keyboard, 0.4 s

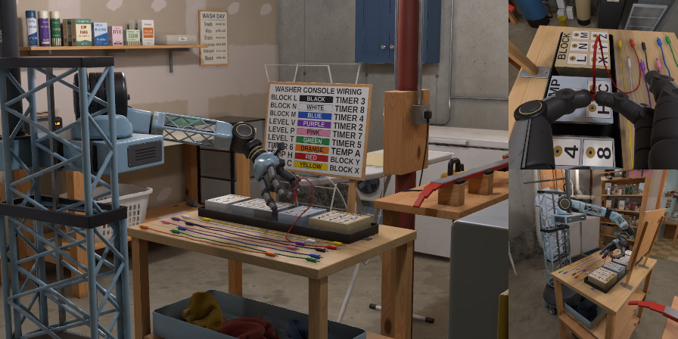R 123 491 2462, 61 62 -50, -64 1 -77, 3, tips 0 -14 159, 30 88 179, 0 12 162, -30 89 178. Base. Camera 607, 0 16 99, 100 1 0

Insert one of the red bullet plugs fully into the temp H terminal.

> a6 f7 w4 k1 l1 x3 index 0 5 -1 ring 0 5 -2
